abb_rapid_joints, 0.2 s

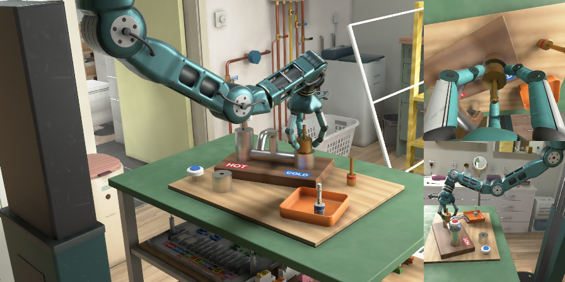R joints 10 47 60 35 -87 122, 649 -33 121, 0 0 -100, -60 -80 0, 44, tips 0 -30 152, 26 15 153, -27 16 153. Torso joints 757. Base. Camera -512 -925 631, 63 70 -32, 73 -68 -6
MoveAbsJ [9.7,47.4,60.3,35.0,-87.4,122.3], vmax, fine, tool0;
g_MoveTo 43.9;
Set_thumb [0.0,-29.8,152.0];
Set_index [25.5,14.7,152.7];
Set_middle [-27.3,15.8,152.6];
Set_torso [756.8];
Set_base [0.0,0.0,0.0];

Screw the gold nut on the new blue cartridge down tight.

MoveAbsJ [9.7,47.7,61.7,34.9,-88.7,123.3], vmax, fine, tool0;
g_MoveTo 64.5;
Set_thumb [0.0,-41.9,152.0];
Set_index [37.1,21.3,152.2];
Set_middle [-36.8,20.8,152.1];
Set_base [0.1,0.0,0.0];
